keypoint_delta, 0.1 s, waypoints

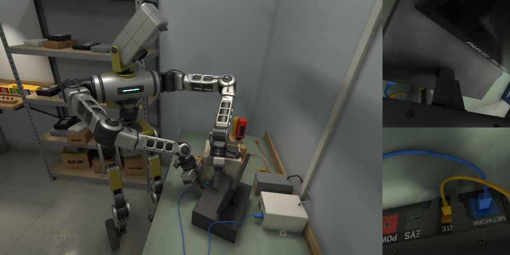R 80 665 667, 45 86 -22, 44 0 90, 15. L 135 607 646, -4 89 -45, -10 -45 -89, 0. Base. Camera 697, 3 47 88, 100 -5 0

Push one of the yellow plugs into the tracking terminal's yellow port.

R499502502505500513492500487 L497518502498505507498504508 B500500500
